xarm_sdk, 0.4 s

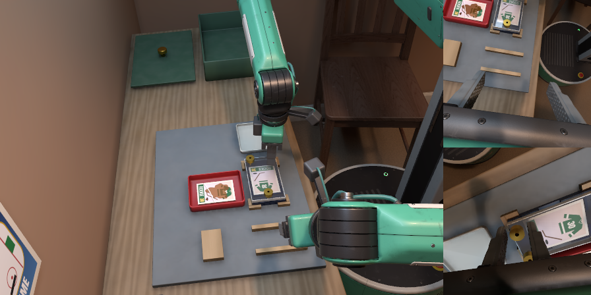R 490 127 851, 1 0 -100, 27 96 0, 30. L 494 425 976, -3 -61 -79, -100 6 -1, 90. Camera 680 830 1603, -7 -71 -70, -99 15 -6
right.set_servo_cartesian([490.2, 126.7, 850.9, 180.0, 0.6, 164.1])
right.set_gripper_position(229)
left.set_servo_cartesian([494.3, 425.0, 976.4, -179.6, -37.5, -93.8])
left.set_gripper_position(695)

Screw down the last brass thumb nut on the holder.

right.set_servo_cartesian([491.2, 126.6, 851.4, 180.0, 0.4, 186.4])
left.set_servo_cartesian([494.3, 425.0, 976.5, -179.6, -37.5, -93.8])
